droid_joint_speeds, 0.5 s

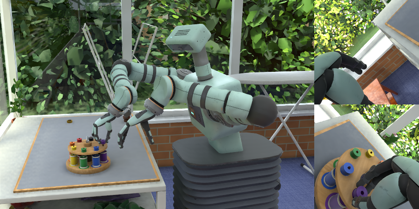R joints 117 31 -87 100 96 -100 133, 534 53 117, 0 0 -100, 100 -8 0, 13, tips 13 25 105, 21 50 105, 5 50 105. L joints -25 103 59 124 110 -82 66, 452 360 212, 0 0 -100, -100 0 0, 81, tips 13 10 103, 18 -89 104, 3 -90 105. Torso joints 141. Base. Camera 651 1472 634, -22 -94 -25, -97 23 0

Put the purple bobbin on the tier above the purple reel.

[-0.03, -0.02, -0.02, -0.01, -0.05, 0.02, 0.01, 0.99, 0.000, 0.000, 0.000, 0.000, 0.000, 0.000, 0.000, 0.000, 0.000, 0.00, 0.00, 0.00, 0.00, 0.00, 0.00, 0.00, 0.00, 0.000, 0.000, 0.000, 0.000, 0.000, 0.000, 0.000, 0.000, 0.000, 0.000, 0.000, 0.000, 0.000]
